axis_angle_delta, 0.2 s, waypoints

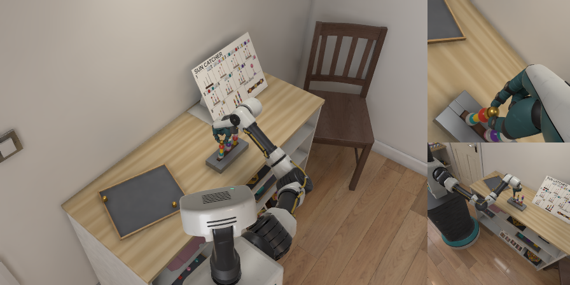R 517 -512 936, 0 0 -100, 95 32 0, 3, tips 12 33 125, 18 58 126, 6 44 70, -10 40 62, -21 40 57. Base. Camera -227 303 2063, 48 -50 -72, -72 -70 0

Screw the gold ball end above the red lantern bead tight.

position: 0.0 0.0 0.1; rotation: 0.80 -0.10 0.60 0.8; gripper: 0.0; thumb: 0.5 0.5 -0.2; index: -0.2 -0.4 -0.2; middle: 0.0 0.0 0.0; ring: 0.0 0.0 0.0; little: 0.0 0.0 0.0
base: 0.0 0.0 0.0
